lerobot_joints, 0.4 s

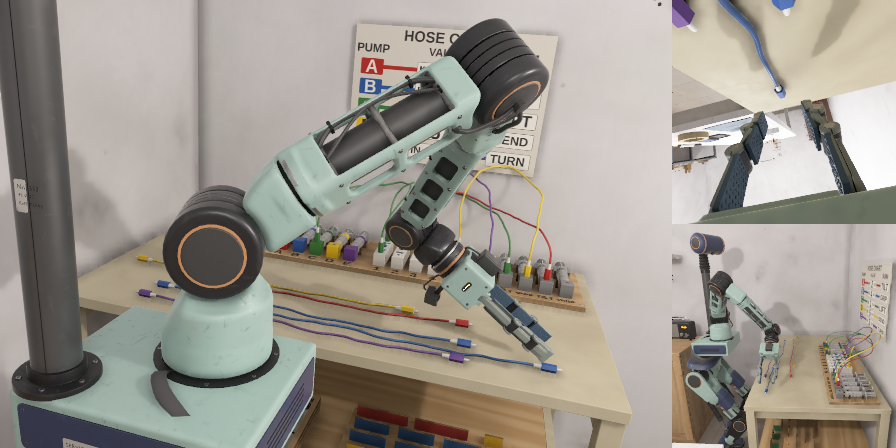R joints -110 -53 -129 124 -114 82 -35, 374 -402 854, -2 -82 -58, 100 -1 -1, 50. Torso joints 296. Camera -521 -281 1295, 92 24 -31, 28 -96 7
{"j1.pos": -110.2, "j2.pos": -52.7, "j3.pos": -128.9, "j4.pos": 124.2, "j5.pos": -114.1, "j6.pos": 81.7, "j7.pos": -34.9, "grip.pos": 36, "t1.pos": 296.4}

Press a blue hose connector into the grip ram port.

{"j1.pos": -110.3, "j2.pos": -53.3, "j3.pos": -129.5, "j4.pos": 124.0, "j5.pos": -114.9, "j6.pos": 81.6, "j7.pos": -34.5, "grip.pos": 30, "t1.pos": 296.4}
